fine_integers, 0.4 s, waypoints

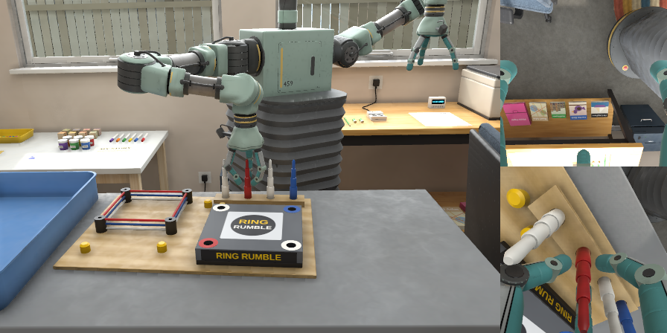R 336 -297 82, 0 0 -100, 11 99 0, 30, tips 0 -23 147, 20 12 147, -20 12 147. L 300 394 328, 0 -1 -100, 0 -100 1, 142, tips 0 82 147, 71 -41 147, -71 -41 147. Base. Camera 1346 -809 528, -83 43 -34, 47 88 -2
33593,-29689,8191,-1801,-31326,-44,3013,0,-2331,14653,1979,1159,14674,-1981,1159,14673,29966,39413,32792,31363,-19,-17,14210,0,8200,14657,7108,-4107,14653,-7109,-4105,14653,0,0,0

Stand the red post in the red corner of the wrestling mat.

33600,-29690,8232,-1803,-31331,-40,1388,0,-1474,14655,1176,689,14685,-1179,690,14685,30033,39454,32764,31385,10,75,14210,0,8201,14656,7108,-4107,14653,-7110,-4105,14652,-22,-10,3
